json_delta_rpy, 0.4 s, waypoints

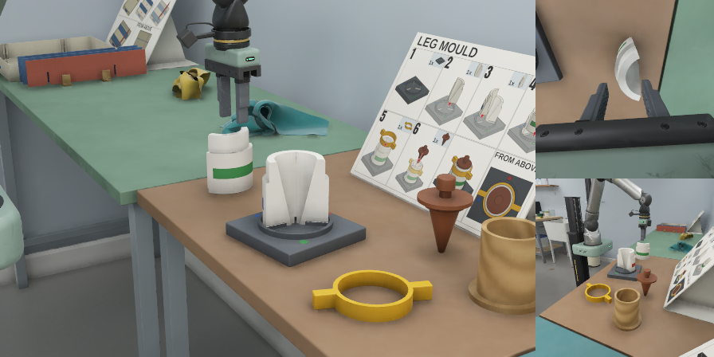R 521 -100 147, 1 0 -100, -12 99 0, 44. Camera -90 -1341 510, 45 83 -33, 88 -48 -1

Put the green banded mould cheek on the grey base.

{"arm": {"position": {"x": 0.5, "y": -0.9, "z": -50.9}, "rotation": {"roll": -0.1, "pitch": 0.7, "yaw": 0.1}}}
